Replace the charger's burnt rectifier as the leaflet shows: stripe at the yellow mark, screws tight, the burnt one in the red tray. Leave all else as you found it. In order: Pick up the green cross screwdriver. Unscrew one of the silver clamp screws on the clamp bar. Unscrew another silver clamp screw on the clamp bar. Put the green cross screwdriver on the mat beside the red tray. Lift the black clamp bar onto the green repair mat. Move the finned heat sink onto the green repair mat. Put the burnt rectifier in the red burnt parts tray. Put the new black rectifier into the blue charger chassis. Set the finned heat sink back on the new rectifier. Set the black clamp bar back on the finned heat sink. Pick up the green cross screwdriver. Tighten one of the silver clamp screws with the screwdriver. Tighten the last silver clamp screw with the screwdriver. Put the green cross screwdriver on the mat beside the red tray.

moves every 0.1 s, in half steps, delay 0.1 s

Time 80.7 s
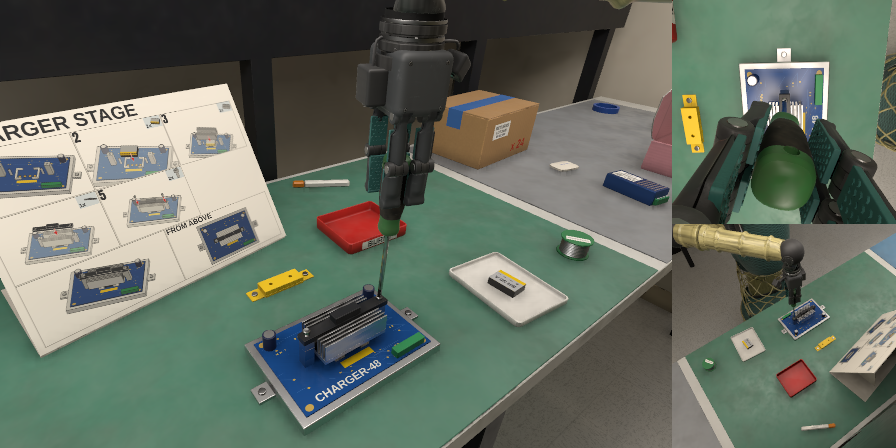C531 R520551360500600501549501413031e634502322

R496506502500392500500e502544534
R496506500498392500500
R496506500498394500500e498544532
R496506498500392500500
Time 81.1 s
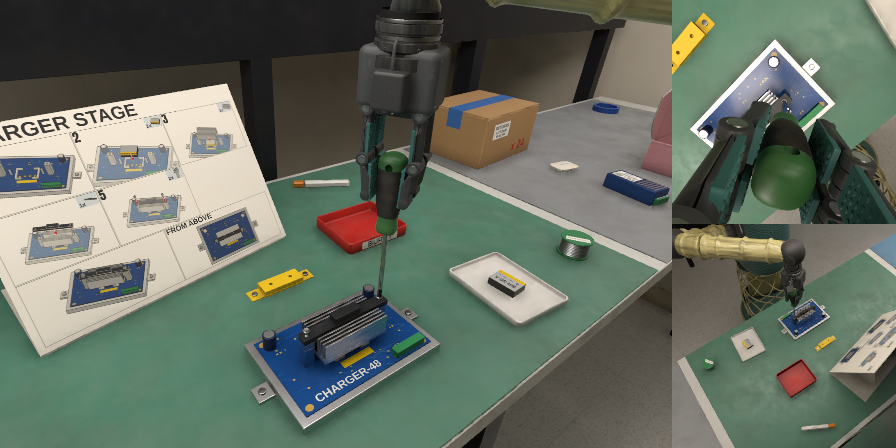C531 R519551361500600501594500466031e634508326

R496506498498392500500e498540528
R496506498498394500500
R496506496498392500500e496540526
R498506496500392500500
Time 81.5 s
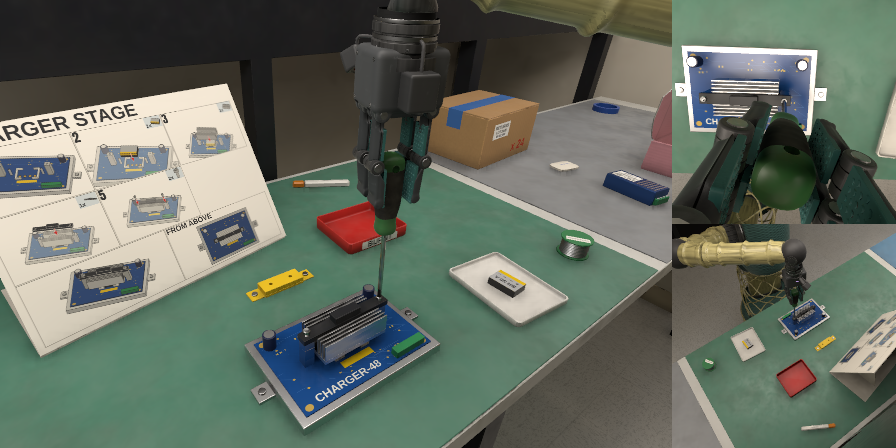C531 R518551360500600501585500553031e633517333

R498506496498402500500e495536522
R500506498498430498500
R500506498498458498500
hold
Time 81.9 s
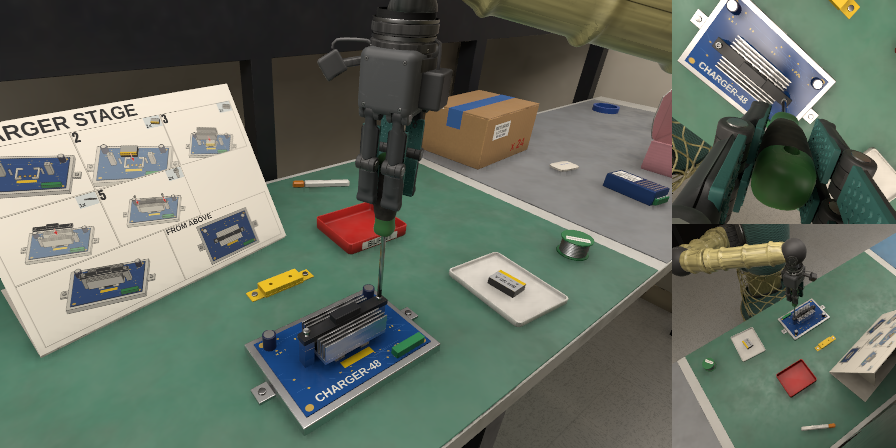C531 R518550360499600500545500590031e633522336

R500506498500496498500
hold
R500506500498500498500
R500504500
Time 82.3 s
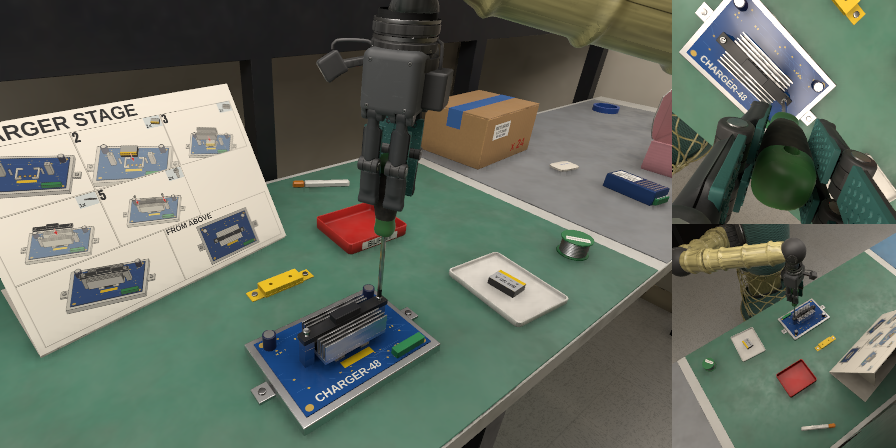C531 R518550360499600501543500590031e633522336

R500502500
R498498500498504498500
R498490500498510498500
R500486498500530498500e496488494
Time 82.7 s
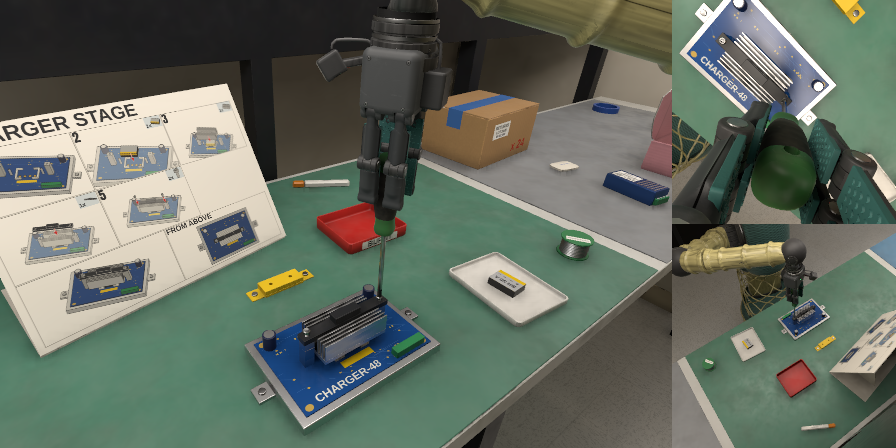C531 R518550360500600500545500589031e633522336

R500488500500564500500e501480488
R502494502500592500500e503472482
R502498504500602500500
R502498502500606500500e505466478
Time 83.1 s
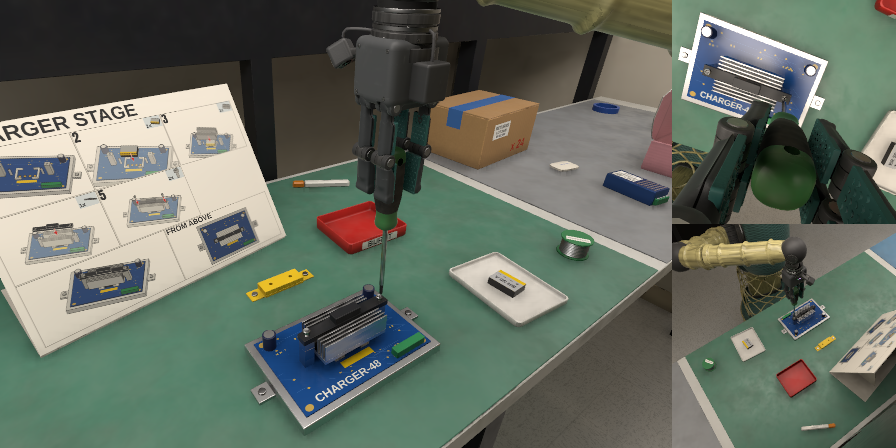C531 R519549360500600500584500555031e633518333

R504496502500608500500
R504498502500608500500e506466476
R506498500500608500500
R504500498500606500500e504466474
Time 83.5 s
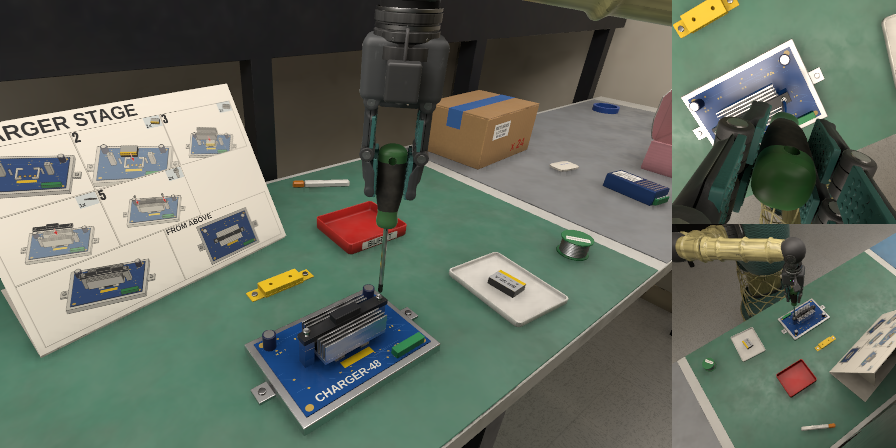C531 R520549361500600500594500466031e634508327

R504498498500606500500
R504498496500608500500e500462470
R502498496500606500500
R502498496500606500500e496460468
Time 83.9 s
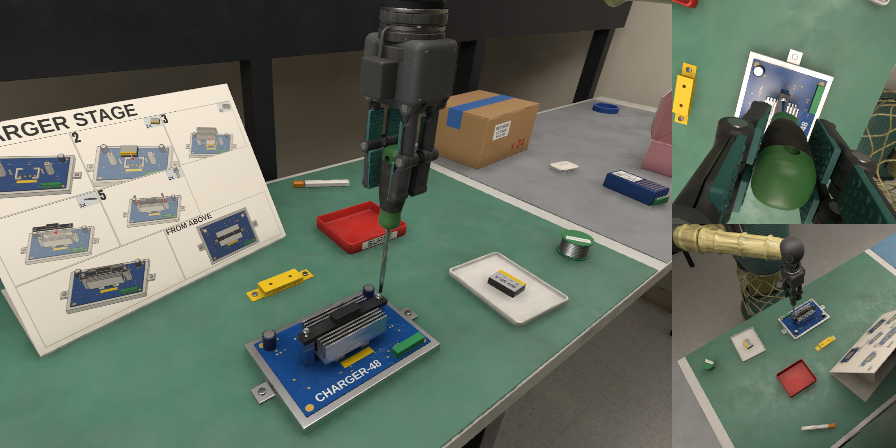C531 R521548361500600500550500413031e634502322

R502498494498610500500
R502498494498610500500e491456459
R500498494500612500500
R498498494500612500500e483456455
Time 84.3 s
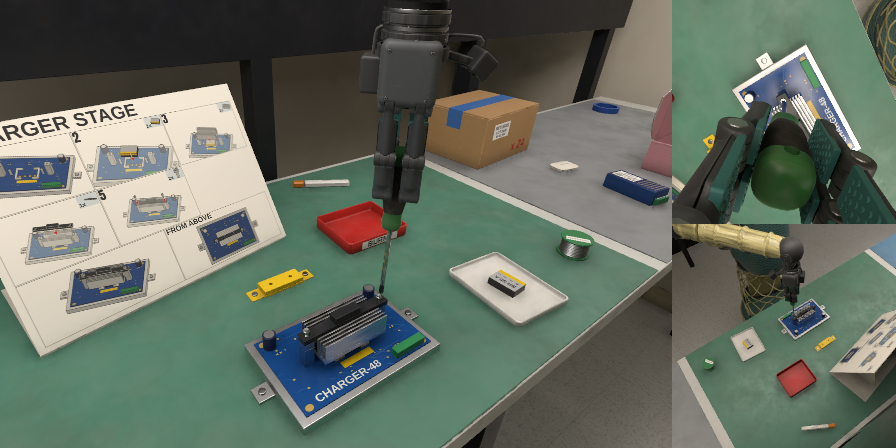C531 R521549360500600499469499405031e632493314

R496498494500612500500
R496500494500612500500e475456452
R496498494500610500500
R496498496500612500500e464456445
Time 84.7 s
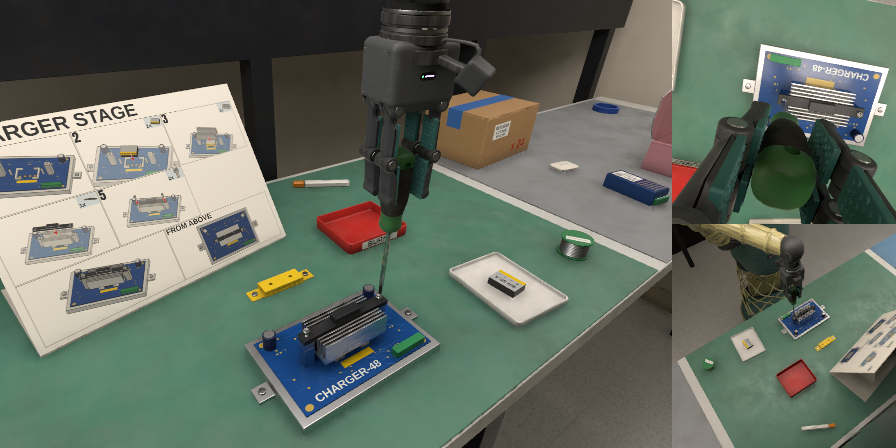C531 R521549358500600500408500461031e628483304

R494498498500614500500
R494498498500612500500e452458441
R494498500500610500500
R494498502500612500500e442466440
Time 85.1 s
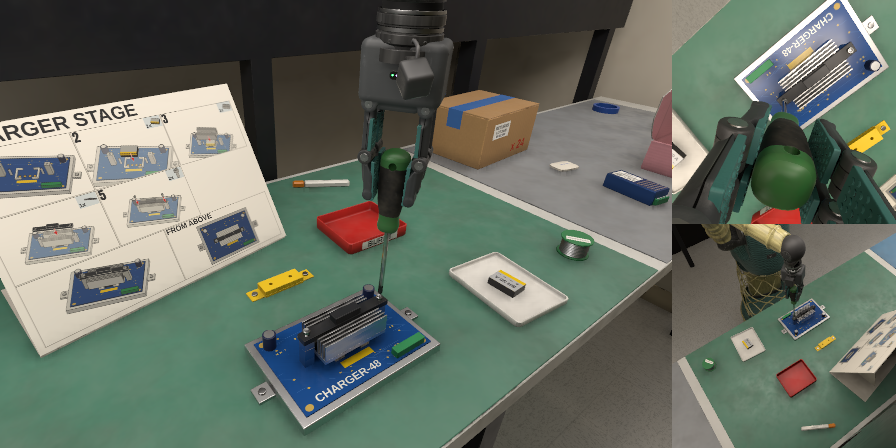C531 R520549358500600500410500544031e618473291

R494498502500612500500
R496500502500612500500e434474438
R496500502500612500500
R498498504500612500500e426482441
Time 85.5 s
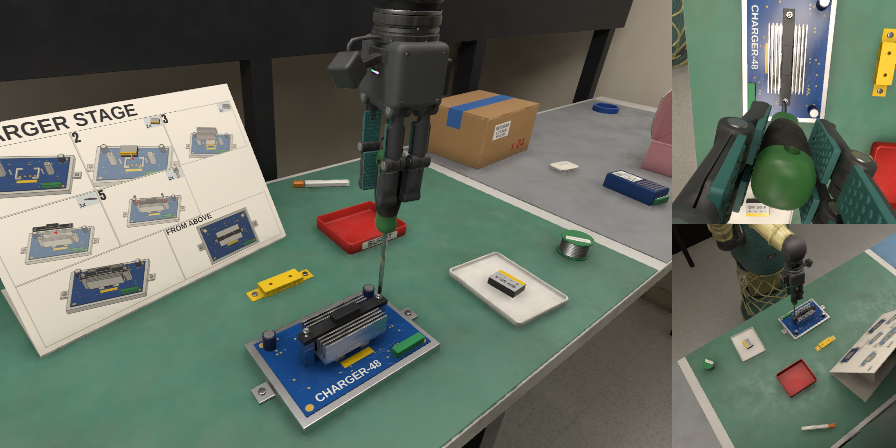C531 R519549359500600500484500599031e601466274

R498498504500610498500
R500500504500606498500e425494447
R500500504502584500500
R500498502502552500500
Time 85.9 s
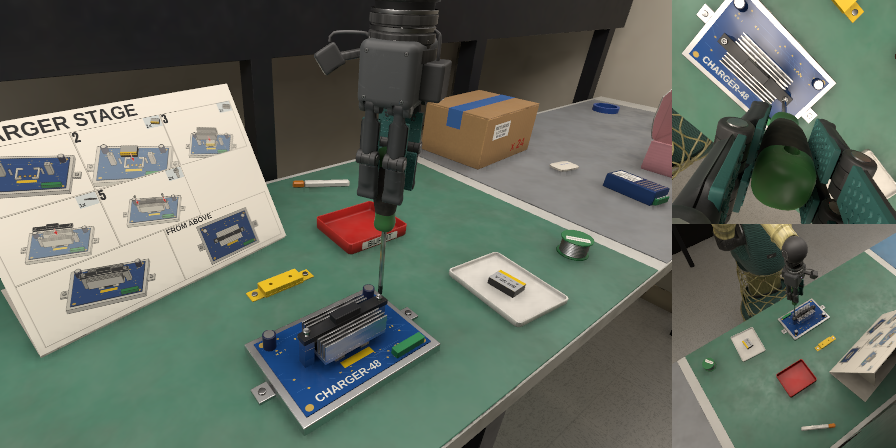C531 R518548360500600500557500582031e586464263

R500500500500526500500
hold
R500500500
hold
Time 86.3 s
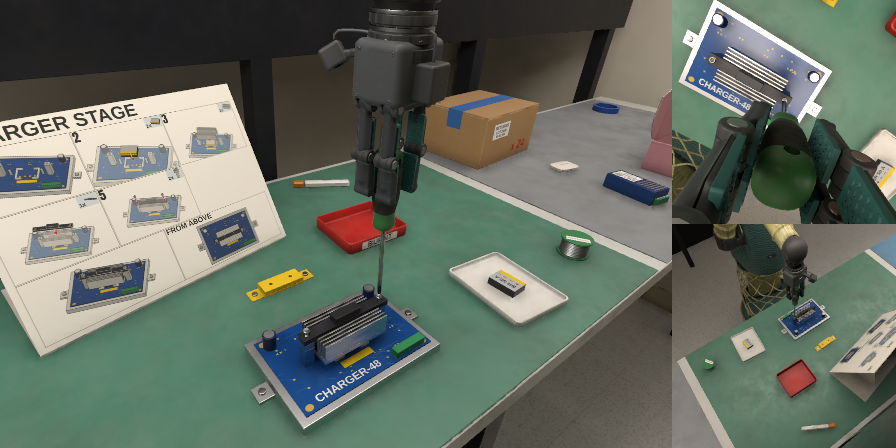C531 R518548360500600500566500575031e583464261

R500498500500500500500
R500500500
hold
hold
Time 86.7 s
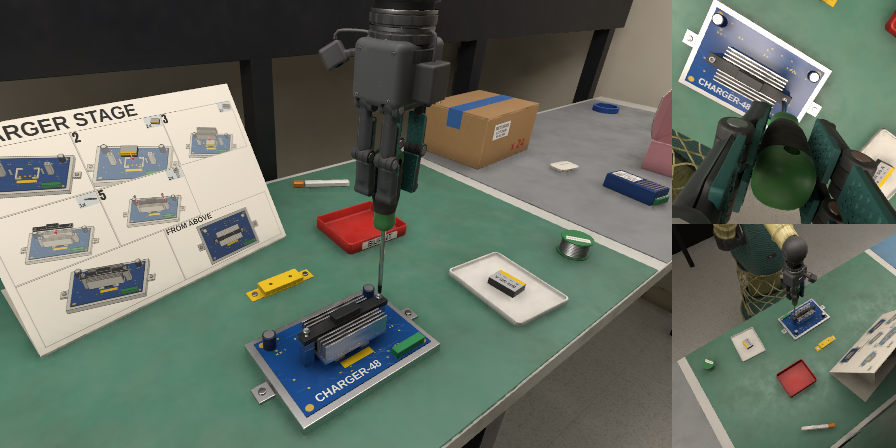C531 R518548360500600500566500575031e583464262

hold
R500502500
R500504500
R500504500
R500506498500496500500
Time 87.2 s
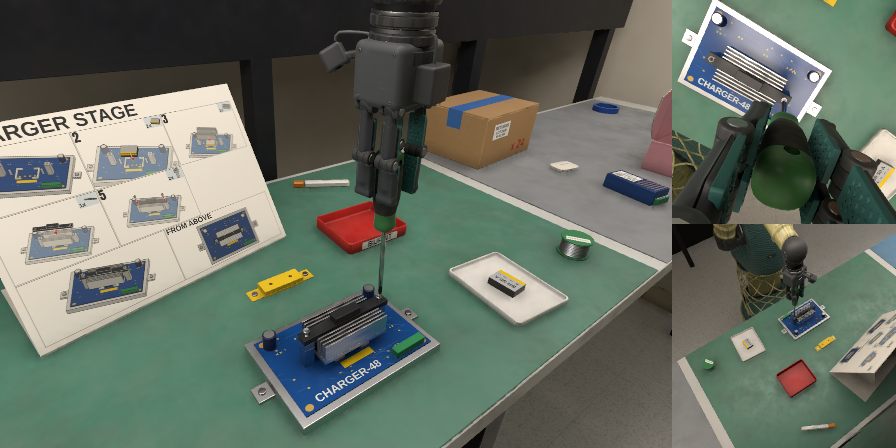C531 R519549360500600500566500575031e583464262

R500510498500478500500
R500510498500454500500e536500526
R500508496500424500500e559502544
R502506496498398500500e576506559
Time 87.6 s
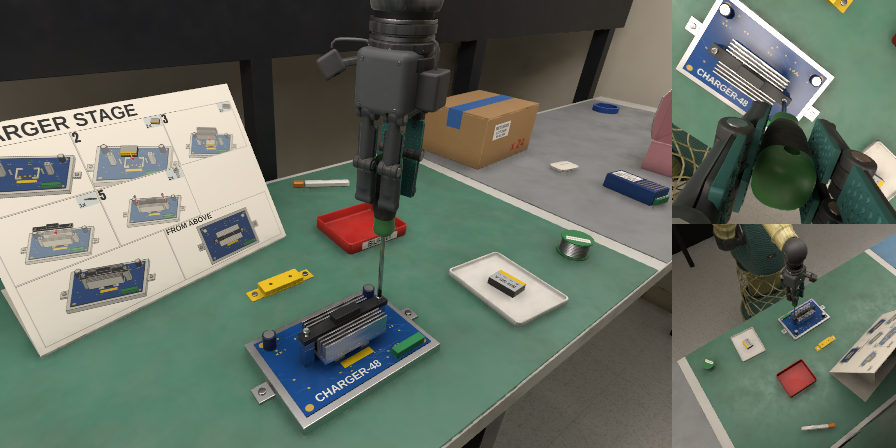C531 R518550359500600501545499589031e590464266

R502506496498386500500
R502506496498382500500e583520572
R504506496498382500500
R506506496496382500500e577534575
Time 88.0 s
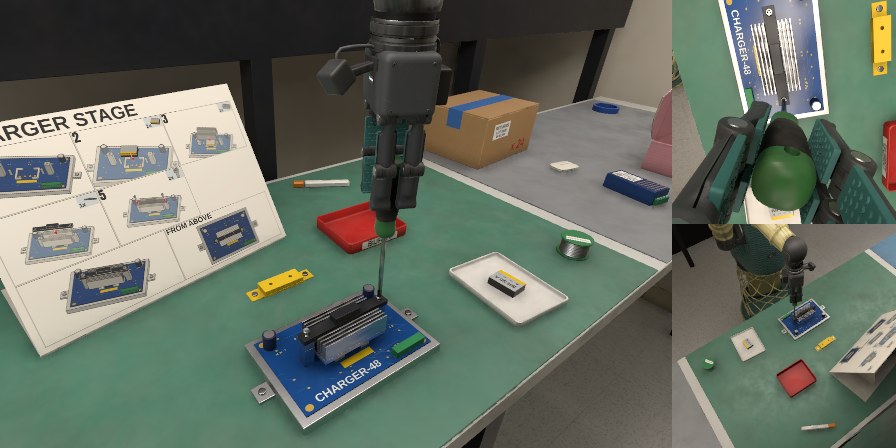C531 R519550358501600502462499593031e606467279

R506506498496382500500
R506506498496382500500e565542574
R506506498496382500500
R506506500496382498500e553550572
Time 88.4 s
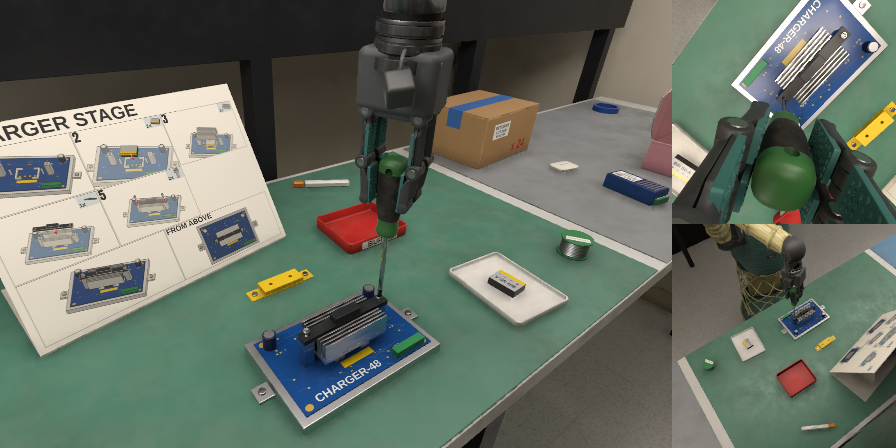C531 R520550358500600502408499539031e618473290

R506506500498382498500
R506504504498382498500e540554565
R506504504498384498500
R504504506498386498500e526552556
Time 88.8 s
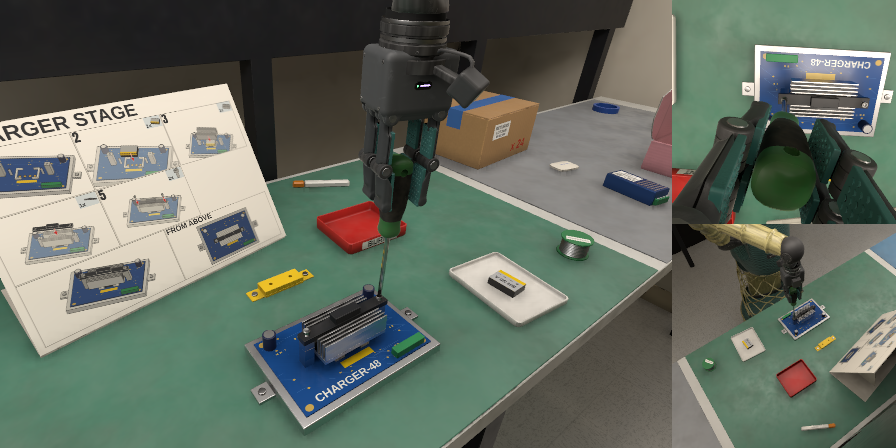C531 R521550359499600501417500444031e630486307

R502504506498386498500
R502504506500388498500e515550549
R500504504500388498500
R500504504500388500500e509548541
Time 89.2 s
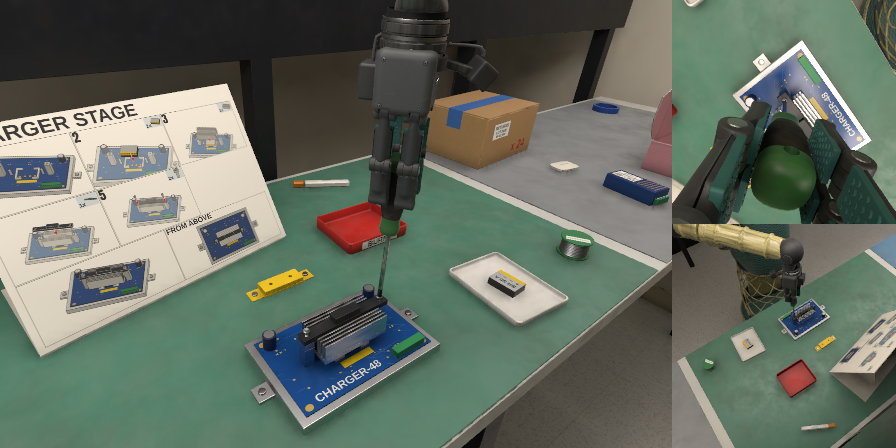C531 R521550360500600500478500402031e633494315

R498504504500390500500
R498504504500392498500e503546538
R496504502500392498500
R496504502500392500500
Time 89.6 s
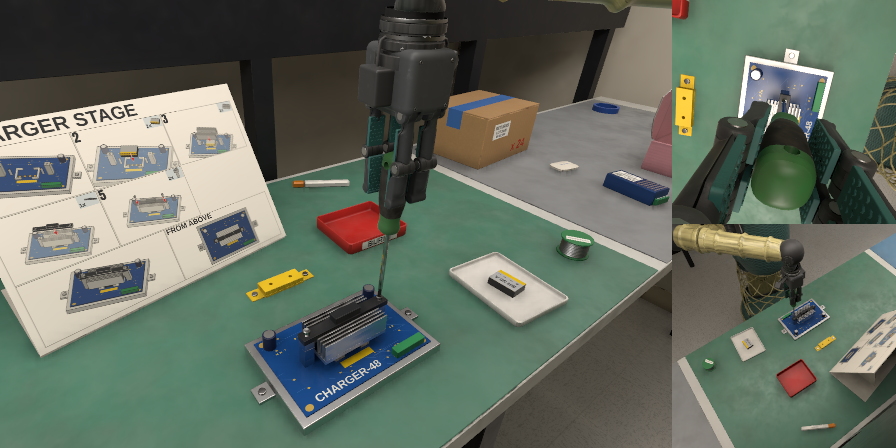C531 R520550361500600501557501418031e634503323

R494504500500392500500e498542532
R494504500500394500500
R496504500498392500500e496542530
R496504498498392500500
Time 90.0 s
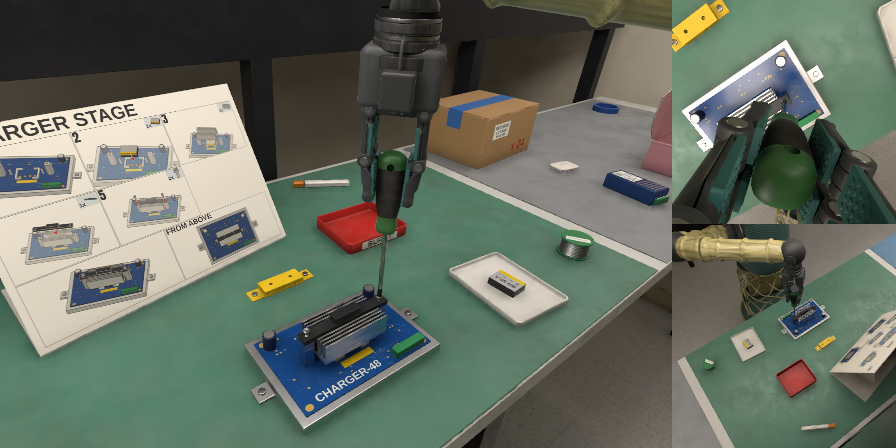C531 R519550361500600501599500486031e634511329

R498504496498392500500e496538524
R498504494500394498500
R498504494500394498500e495536522
R498506496498416498500
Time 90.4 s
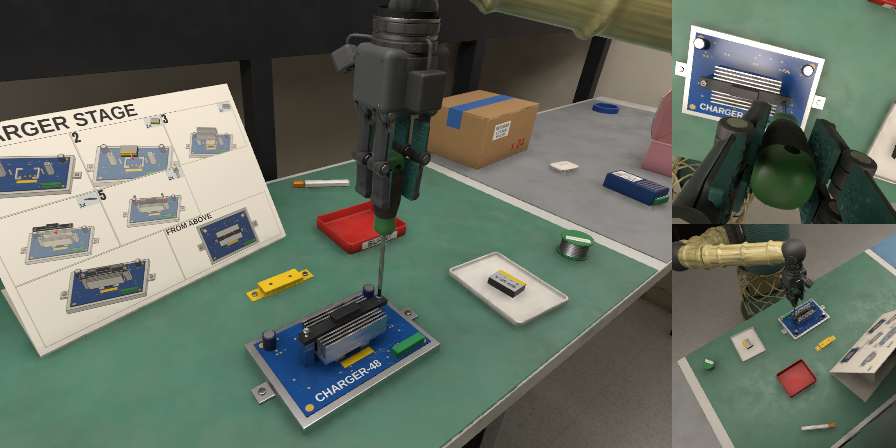C531 R518550360499600501572500569031e633520335

R500506498498446498500
R500506498498472498500
hold
hold
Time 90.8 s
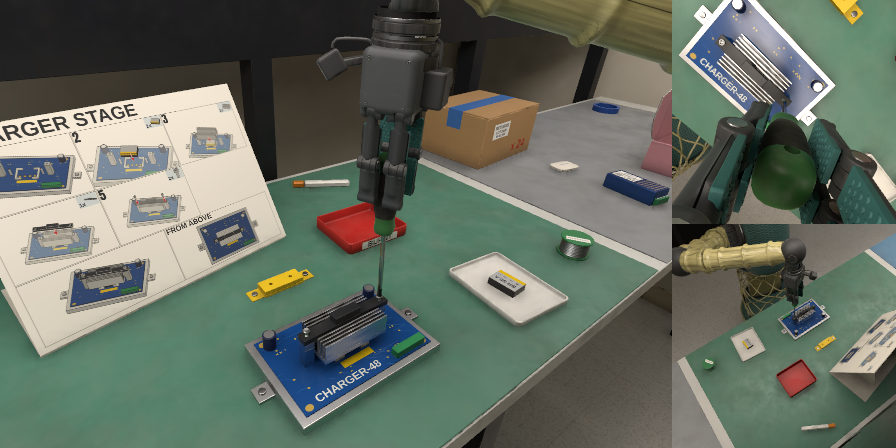C531 R518550360499600501543500590031e633522336

R500502500
R500500500
R500492500498508498500
R500486500500522498500
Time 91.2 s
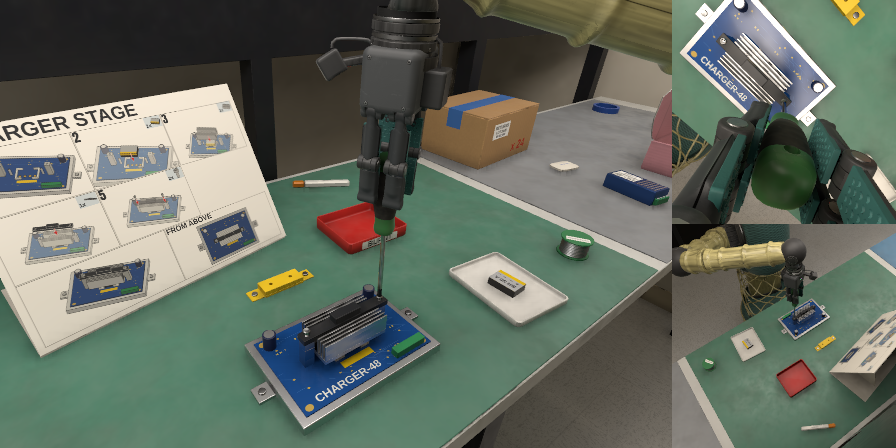C531 R518550360499600500544500590031e633522336

R502486500500554498500e497480490
R500492500500586500500e501478488
R502498504500602500500e505472482
R504498504500604500500
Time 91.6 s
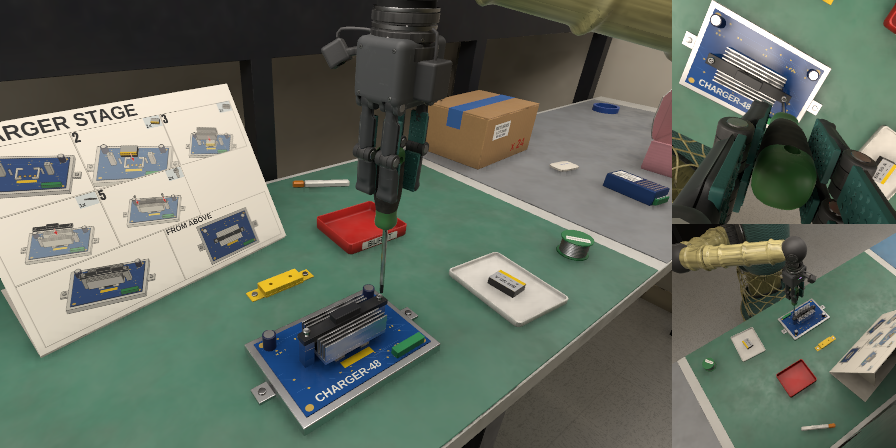C531 R518548360500600500581500559031e633517333

R506496502500606500500e508466476
R506498500500606500500
R506500500500606500500e506466476
R504498500500608500500
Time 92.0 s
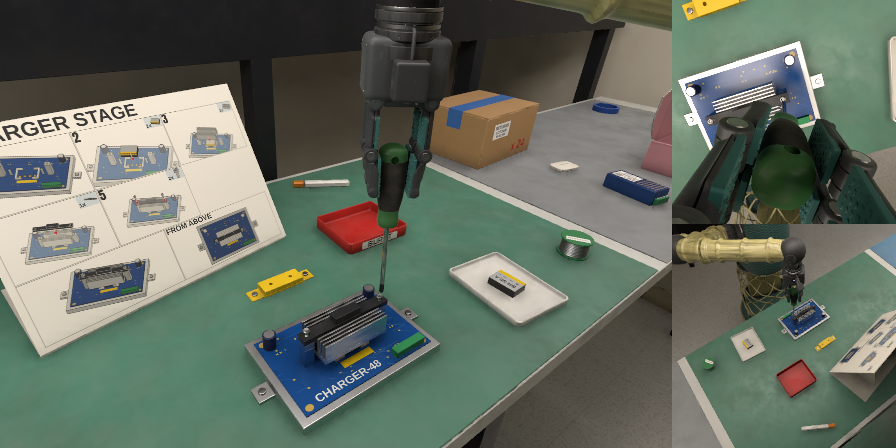C531 R520548361500600500600500493031e634511329

R504498498500608500500e504464472
R504498496500606500500
R504498496500606500500e502462468
R502498494500606500500
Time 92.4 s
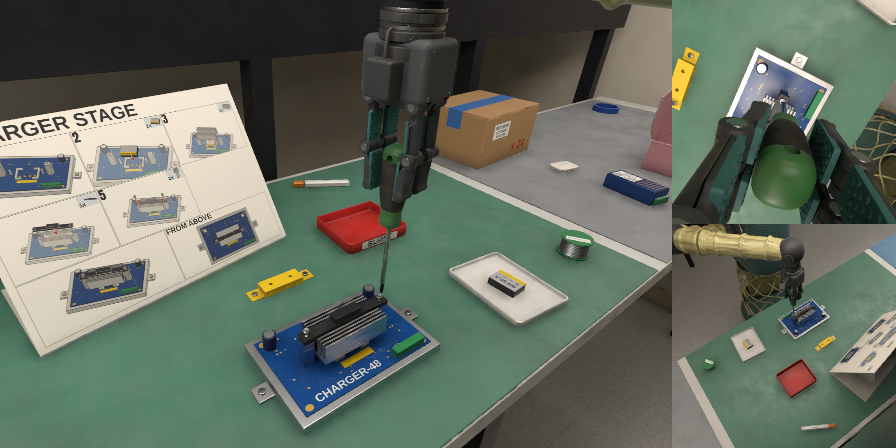C531 R521548361500600500555500417031e634501321

R503498492500608500500e496460464
R503498492500610500500e495458462
R500498494500612500500e489456459
R498498494500614500500
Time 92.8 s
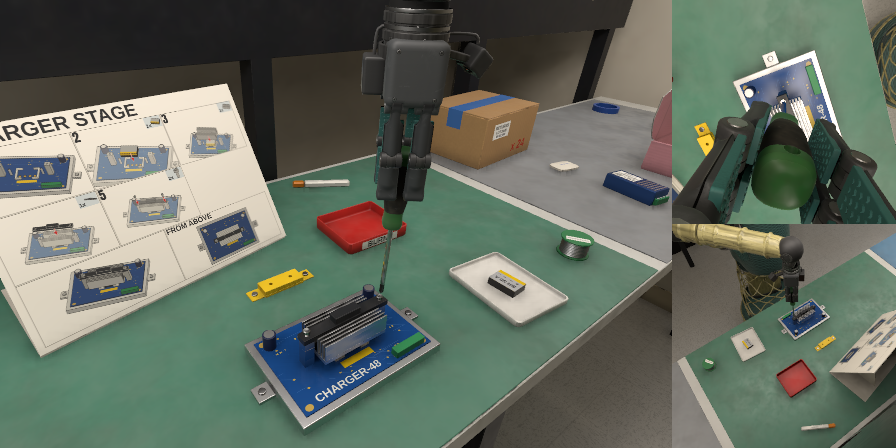C531 R522548360500600500476500403031e632492313

R497498492500612500500e479454453
R497496492500612500500e475454452
R496498496500612500500e469454448
R494498496500610500500
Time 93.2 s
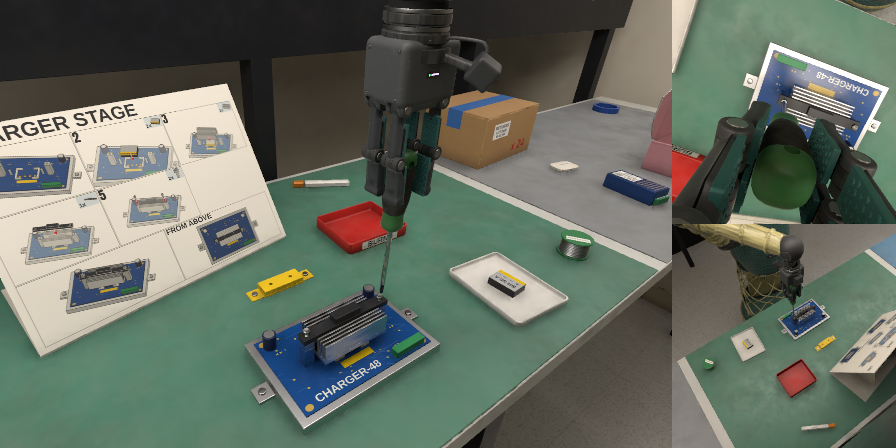C531 R521548358500600500416500446031e629484305

R492500495500612500500e458456443
R492498497500612500500e456460443
R494498502500612500500e450462441
R494498502500612500500
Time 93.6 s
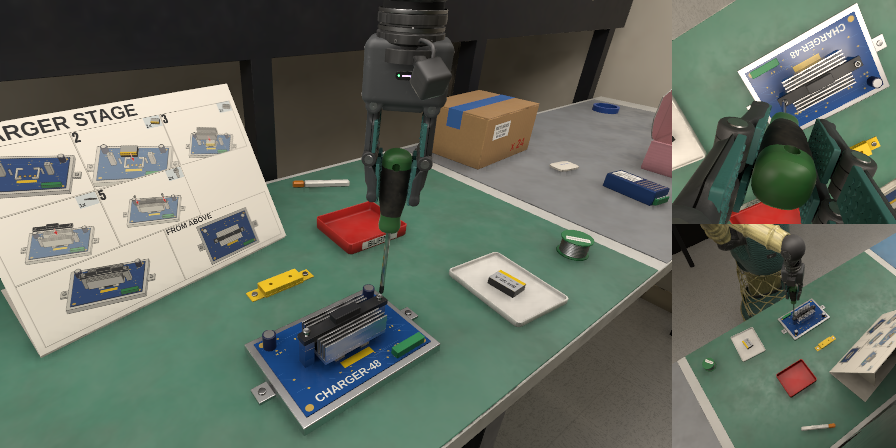C531 R520548358500600500404500527031e620474293

R492498501500612500500e438466438
R494498502500612500500e436472440
R496500506500612500500
R498500506502612500500e428482439
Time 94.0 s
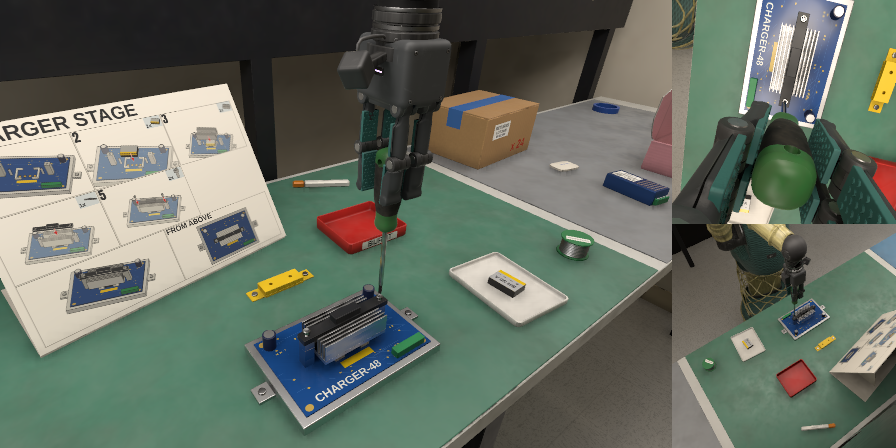C531 R519548358500600499458501591031e606467279

R496500504502610498500
R500498504500608498500e423492445
R500498504500590500500
R502500504500562500500
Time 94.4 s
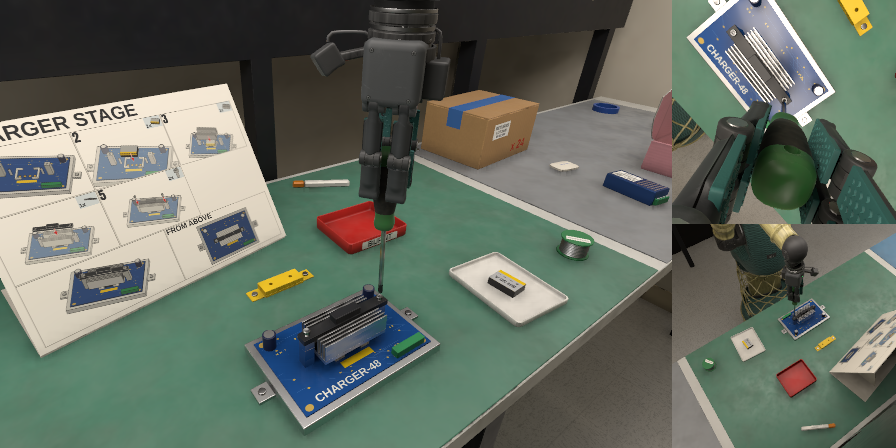C531 R518548360500600500548500588031e587464264

R502500502500534500500
hold
hold
R500500500500500500500
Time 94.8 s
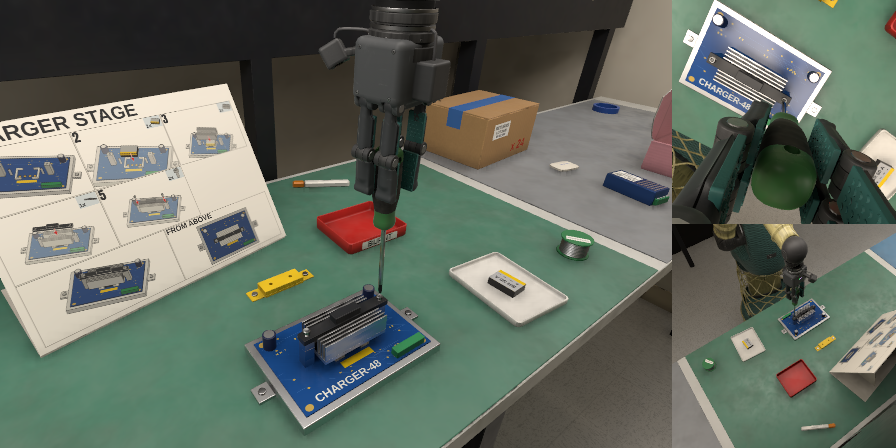C531 R518548360500600500566500575031e583464262

hold
hold
R500502500
R500504498
R500506498
